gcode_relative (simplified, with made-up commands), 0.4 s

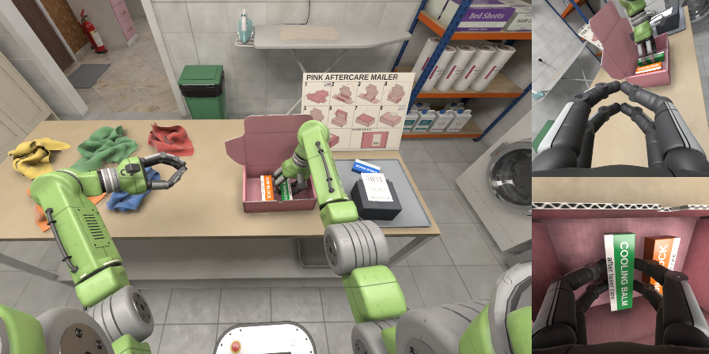R 571 -101 847, 0 24 -97, 1 97 24, 30, tips 18 -24 145, 18 22 145, -18 22 145, -18 -24 145. L 534 215 1021, 48 -80 -35, -80 -25 -54, 0, tips 18 6 146, 18 -7 146, -18 -6 146, -18 7 146. Base. Head -3 52. Camera 109 -3 1503, 62 -4 -78, -6 -100 0

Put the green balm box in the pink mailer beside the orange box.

T1 G91 G1 X0.0 Y-0.4 Z-0.2 A0.0 B0.0 C0.0 S35.4
T1 M100 (thumb) -0.1 -28.5 11.6
T1 M100 (index) -1.0 36.9 16.6
T1 M100 (middle) -1.0 37.0 16.7
T1 M100 (ring) -0.5 -39.5 18.6
